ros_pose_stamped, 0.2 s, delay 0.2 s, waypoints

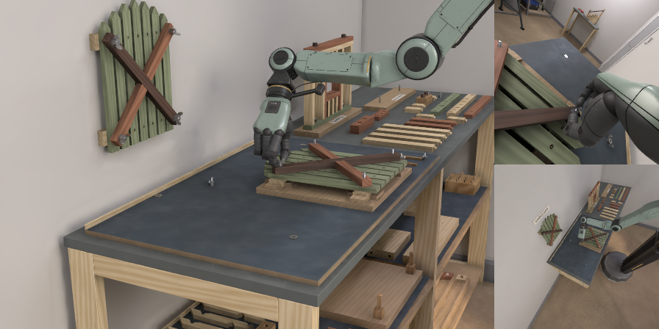R 624 136 77, 0 0 -100, -10 99 0, 10, tips 28 36 128, 23 78 130, 8 52 89, -13 48 79. Base. Camera -34 1626 580, 43 -86 -29, -90 -44 -2
pose: {position: {x: 0.6245, y: 0.1364, z: 0.0774}, orientation: {x: -0.050, y: 0.999, z: 0.000, w: 0.001}}
gripper: {position: 0.0100}
thumb: {thumb_x: 0.0277, thumb_y: 0.0359, thumb_z: 0.1283}
index: {index_x: 0.0233, index_y: 0.0777, index_z: 0.1303}
middle: {middle_x: 0.0080, middle_y: 0.0522, middle_z: 0.0894}
ring: {ring_x: -0.0132, ring_y: 0.0481, ring_z: 0.0794}
base: {forward: 0.0000, left: 0.0000, turn_left: 0.000}

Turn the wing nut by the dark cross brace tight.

pose: {position: {x: 0.6236, y: 0.1385, z: 0.1010}, orientation: {x: -0.210, y: 0.978, z: 0.002, w: -0.002}}
gripper: {position: 0.0107}
thumb: {thumb_x: 0.0236, thumb_y: 0.0348, thumb_z: 0.1285}
index: {index_x: 0.0227, index_y: 0.0778, index_z: 0.1304}
middle: {middle_x: 0.0079, middle_y: 0.0521, middle_z: 0.0891}
ring: {ring_x: -0.0132, ring_y: 0.0481, ring_z: 0.0795}
base: {forward: -0.0002, left: 0.0000, turn_left: 0.001}
